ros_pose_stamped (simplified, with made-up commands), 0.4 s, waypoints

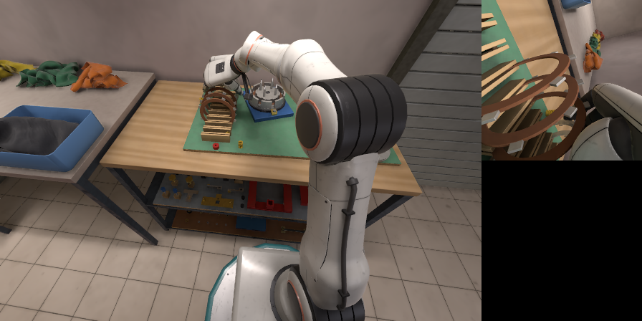R 744 309 857, 61 1 -79, -1 100 0, 90, tips 21 -10 177, 21 140 178, 9 62 95, -14 58 85, -31 57 77. Base. Head 5 52. Camera 17 164 1313, 62 6 -78, 9 -100 0
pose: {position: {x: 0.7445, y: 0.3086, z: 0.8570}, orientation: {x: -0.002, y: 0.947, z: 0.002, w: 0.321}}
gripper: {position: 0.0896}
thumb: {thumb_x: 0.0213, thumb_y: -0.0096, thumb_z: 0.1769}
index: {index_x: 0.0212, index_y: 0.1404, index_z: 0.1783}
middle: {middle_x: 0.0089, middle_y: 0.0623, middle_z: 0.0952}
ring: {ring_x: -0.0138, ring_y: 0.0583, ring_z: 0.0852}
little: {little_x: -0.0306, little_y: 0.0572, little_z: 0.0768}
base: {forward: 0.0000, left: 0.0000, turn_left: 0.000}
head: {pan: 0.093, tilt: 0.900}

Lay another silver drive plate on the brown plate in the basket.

pose: {position: {x: 0.7434, y: 0.3088, z: 0.8613}, orientation: {x: -0.002, y: 0.947, z: 0.002, w: 0.321}}
gripper: {position: 0.0748}
thumb: {thumb_x: 0.0213, thumb_y: 0.0050, thumb_z: 0.1798}
index: {index_x: 0.0211, index_y: 0.1261, index_z: 0.1811}
middle: {middle_x: 0.0089, middle_y: 0.0633, middle_z: 0.0910}
ring: {ring_x: -0.0144, ring_y: 0.0597, ring_z: 0.0811}
little: {little_x: -0.0308, little_y: 0.0587, little_z: 0.0736}
base: {forward: 0.0000, left: -0.0001, turn_left: 0.000}
